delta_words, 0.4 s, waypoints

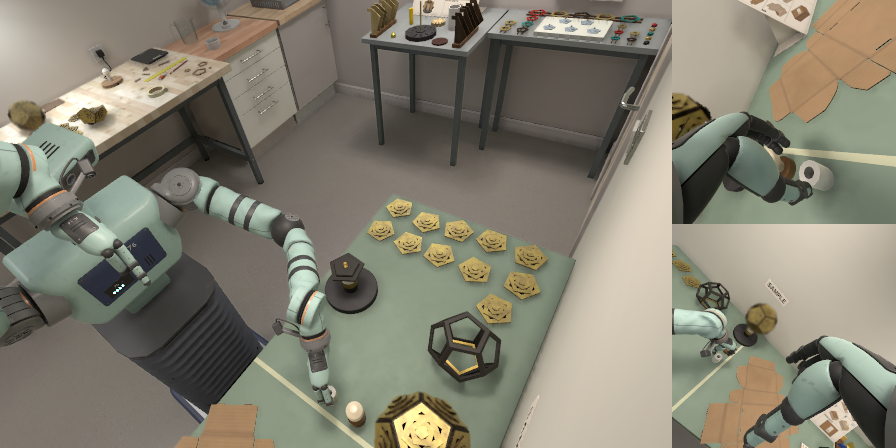R -407 427 352, 0 100 0, 80 0 -60, 61, tips 13 -11 103, 13 89 104, 5 37 62. L -164 839 295, 0 100 0, -19 0 98, 46, tips 13 -10 105, 18 -69 105, 4 -69 105. Base. Camera 927, -12 73 68, 99 16 0

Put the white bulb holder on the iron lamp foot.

R away 1 tipaway 0 open 1t500500500i501500500m500500500 L right 1 down 55 near 2 tipaway 0 open 1t500500500i500500500m500500500 B500500500
